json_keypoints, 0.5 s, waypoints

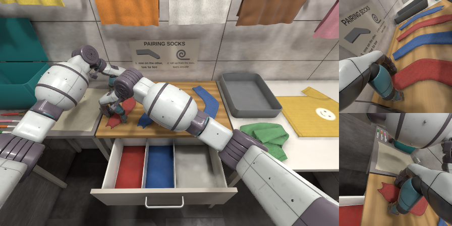R 681 254 860, 0 0 -100, 46 89 0, 72, tips 21 11 153, 30 104 155, 6 104 154. L 876 255 862, 4 2 -100, -49 87 0, 72, tips 22 -12 153, 30 -104 155, 6 -104 154. Base. Head 0 48. Camera 208 0 1408, 67 0 -74, 0 -100 0
{"right": {"points": [681.1, 254.3, 980.1, 660.1, 213.4, 860.0, 702.2, 295.5, 860.2], "thumb": [21.0, 11.4, 153.0], "index": [30.0, 104.0, 154.6], "middle": [5.7, 104.1, 154.4]}, "left": {"points": [871.2, 253.4, 981.8, 853.3, 295.5, 861.7, 898.0, 215.1, 862.0], "thumb": [21.5, -11.9, 153.3], "index": [29.7, -104.2, 154.9], "middle": [5.7, -104.3, 154.5]}, "base": [0.0, 0.0, 0.000], "head": [0.000, 0.837]}

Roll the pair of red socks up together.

{"right": {"points": [681.1, 254.2, 978.3, 661.2, 215.7, 858.2, 701.0, 293.0, 858.3], "thumb": [21.0, 17.4, 153.0], "index": [30.0, 101.0, 154.6], "middle": [5.7, 101.0, 154.3]}, "left": {"points": [871.2, 253.3, 979.2, 854.4, 293.5, 859.1, 896.9, 217.0, 859.5], "thumb": [21.5, -15.9, 153.3], "index": [29.7, -101.2, 154.9], "middle": [5.7, -100.3, 154.5]}, "base": [-0.1, 0.0, 0.000], "head": [0.000, 0.835]}
